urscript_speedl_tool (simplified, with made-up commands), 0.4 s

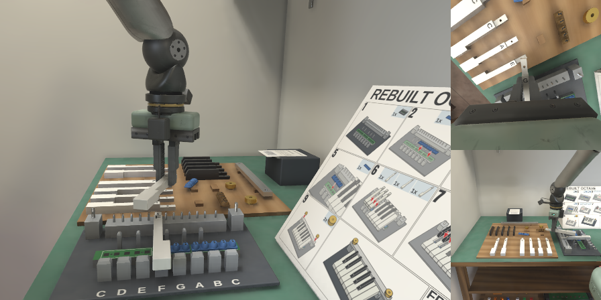R -101 175 568, 0 100 1, 99 0 -17, 12. Base. Camera 262, 1 21 98, 100 -4 0

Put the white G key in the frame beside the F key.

speedl(in_tool([-0.181, 0.088, 0.030, 0.00, 0.02, -0.81]), a=5)
rq_move(255)
set_base([0.000, 0.000, 0.000])
